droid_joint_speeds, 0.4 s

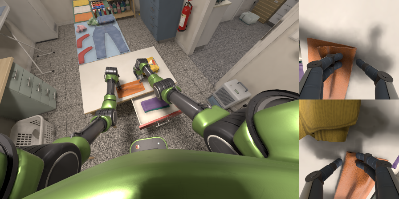R joints -16 49 31 17 -49 156, 727 -2 844, -12 0 -99, -83 -55 10, 32, tips 0 -25 145, 12 24 147, -12 24 146. L joints -4 29 67 -12 -65 -156, 680 199 843, -12 -4 -99, 94 30 -13, 32, tips 0 25 145, 12 -24 147, -12 -24 146. Torso joints 648. Base. Head -9 63. Camera 98 -9 1634, 45 -7 -89, -15 -99 0

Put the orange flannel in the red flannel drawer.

[-0.02, 0.03, -0.11, 0.01, 0.08, -0.01, 0.74, 0.000, 0.000, 0.000, 0.000, 0.000, 0.000, 0.000, 0.000, 0.000, 0.00, -0.01, -0.03, 0.00, 0.03, 0.01, 0.75, 0.000, 0.000, 0.000, 0.000, 0.000, 0.000, 0.000, 0.000, 0.000, 0.000, 0.000, 0.000, 0.000, 0.00, 0.00]
